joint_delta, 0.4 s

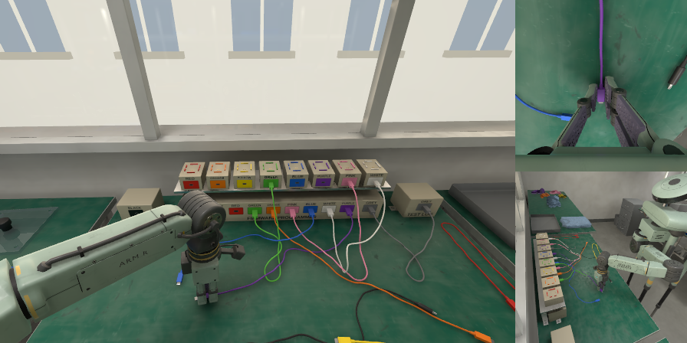R joints -98 102 91 129 -97 -85 -149, 527 217 19, -4 6 -100, -88 -47 1, 12. Torso joints 597. Base. Camera 242 22 567, 82 21 -54, 25 -97 0

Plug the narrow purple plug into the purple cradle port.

R499508480497482490502488 B500500500
